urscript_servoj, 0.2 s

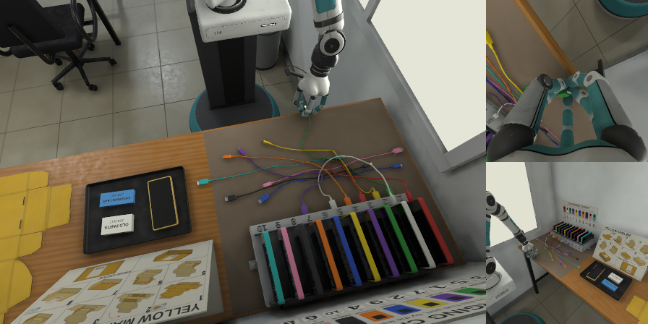R joints -36 25 125 -35 29 -22, 461 206 849, 23 -17 -96, 5 99 -17, 7, tips 0 -9 144, 13 -5 144, 5 5 144, -10 16 145, -17 -7 145. Torso joints 654. Base. Camera 929 -98 1599, -38 6 -92, 20 98 -2
servoj([-0.6267, 0.4449, 2.1786, -0.6063, 0.5032, -0.3854])
rq_move(244)
set_thumb([0.000, -0.009, 0.144])
set_index([0.013, -0.005, 0.144])
set_middle([0.005, 0.005, 0.144])
set_ring([-0.010, 0.016, 0.145])
set_little([-0.017, -0.007, 0.145])
set_torso([0.654])
set_base([0.000, 0.000, 0.0000])

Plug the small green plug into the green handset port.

servoj([-0.5654, 0.4539, 2.1418, -0.4824, 0.5291, -0.7117])
rq_move(255)
set_thumb([0.000, -0.006, 0.143])
set_index([0.010, -0.003, 0.142])
set_middle([0.001, 0.002, 0.141])
set_ring([-0.007, 0.009, 0.142])
set_little([-0.010, -0.004, 0.143])
